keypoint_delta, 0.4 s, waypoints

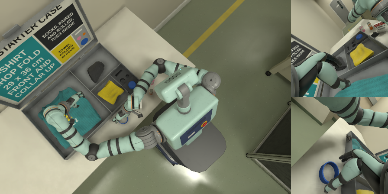R -145 1170 162, 0 100 0, -86 0 -51, 80, tips 12 -7 104, 18 86 105, 3 86 105. L -372 1052 243, 6 99 14, -44 15 -89, 47, tips 12 -10 104, 18 -69 105, 3 -70 105. Base. Camera 1220, 0 97 25, 100 0 0

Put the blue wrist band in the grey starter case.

R500506498496500498504500503t500501500i500499500m500500500 L500500500
